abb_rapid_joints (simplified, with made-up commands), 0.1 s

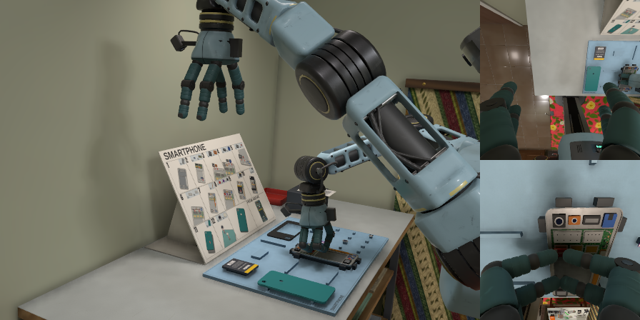R joints 105 51 -118 105 -77 79 -41, 428 -228 24, -17 0 -98, 0 -100 0, 5, tips 19 -10 109, 19 11 110, -19 7 108, -19 -7 108. L joints 138 6 -125 34 -41 115 -66, 522 152 410, 0 0 -100, 0 -100 0, 112, tips 19 66 131, 19 -66 131, -19 -66 131, -19 66 131. Torso joints 601. Base. Camera 80 869 497, 46 -86 -21, -88 -48 5
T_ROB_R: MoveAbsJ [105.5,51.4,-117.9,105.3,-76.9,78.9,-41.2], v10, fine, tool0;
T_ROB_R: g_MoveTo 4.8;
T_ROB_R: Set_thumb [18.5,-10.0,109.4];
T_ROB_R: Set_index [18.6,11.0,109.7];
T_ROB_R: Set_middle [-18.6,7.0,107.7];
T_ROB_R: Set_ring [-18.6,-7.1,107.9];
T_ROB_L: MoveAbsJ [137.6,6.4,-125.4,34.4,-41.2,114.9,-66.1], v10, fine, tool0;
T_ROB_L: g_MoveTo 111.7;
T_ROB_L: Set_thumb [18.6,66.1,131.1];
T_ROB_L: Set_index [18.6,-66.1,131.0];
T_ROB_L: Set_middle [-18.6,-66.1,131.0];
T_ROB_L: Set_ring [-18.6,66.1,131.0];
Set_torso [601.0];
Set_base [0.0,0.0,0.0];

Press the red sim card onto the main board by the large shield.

T_ROB_R: MoveAbsJ [104.8,51.2,-118.1,105.0,-77.3,78.2,-41.2], v40, fine, tool0;
T_ROB_R: g_MoveTo 0.0;
T_ROB_R: Set_thumb [18.5,-7.7,108.1];
T_ROB_R: Set_index [18.6,9.0,108.7];
T_ROB_R: Set_middle [-18.6,6.3,107.1];
T_ROB_R: Set_ring [-18.6,-6.4,107.3];
Set_base [0.2,0.0,0.0];
